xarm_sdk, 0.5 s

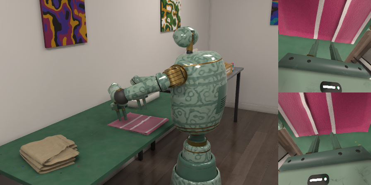R 469 -105 72, -27 1 -96, 96 0 -27, 36. L 473 156 73, -28 1 -96, -96 0 28, 36. Base. Camera -576 1626 764, 51 -82 -27, -85 -52 -3
right.set_servo_cartesian([469.0, -105.2, 72.3, -164.3, -0.6, 89.9])
right.set_gripper_position(277)
left.set_servo_cartesian([473.2, 156.3, 73.0, 163.5, 0.5, -89.9])
left.set_gripper_position(279)
base.move(0.0, 0.0, 0.0)

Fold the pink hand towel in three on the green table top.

right.set_servo_cartesian([511.1, -105.3, 57.5, -171.4, -0.6, 90.0])
right.set_gripper_position(300)
left.set_servo_cartesian([514.7, 156.0, 57.2, 170.4, 0.7, -90.2])
left.set_gripper_position(302)
base.move(0.0, 0.1, 0.0)
